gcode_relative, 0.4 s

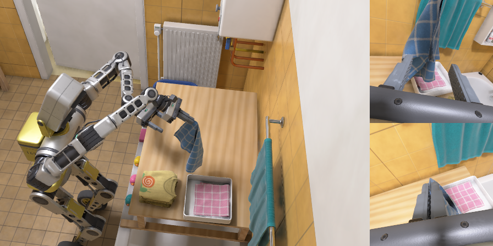R 610 107 1251, 87 -5 -50, -6 -100 -1, 2. L 488 142 1139, 92 -36 -13, -35 -93 5, 60. Base. Camera 720 -892 2484, -8 62 -78, 98 18 4

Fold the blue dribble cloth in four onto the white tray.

T1 G91 G1 X0.0 Y0.0 Z0.0 A0.0 B0.0 C0.0 S0.2
T2 G91 G1 X15.2 Y-17.4 Z-5.9 A-2.2 B-0.4 C1.3 S59.6
